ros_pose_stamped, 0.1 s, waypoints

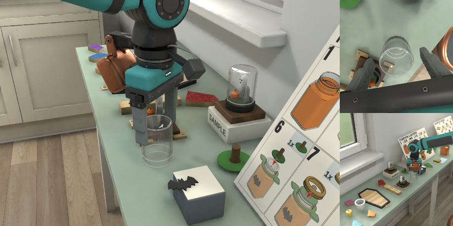R 584 -180 76, 0 1 -100, -99 -11 0, 84. Camera 170 -530 392, 70 54 -47, 61 -79 0
pose: {position: {x: 0.5844, y: -0.1803, z: 0.0757}, orientation: {x: -0.744, y: 0.668, z: 0.002, w: 0.002}}
gripper: {position: 0.0838}

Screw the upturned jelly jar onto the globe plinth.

pose: {position: {x: 0.5843, y: -0.1808, z: 0.0718}, orientation: {x: -0.744, y: 0.668, z: 0.002, w: 0.002}}
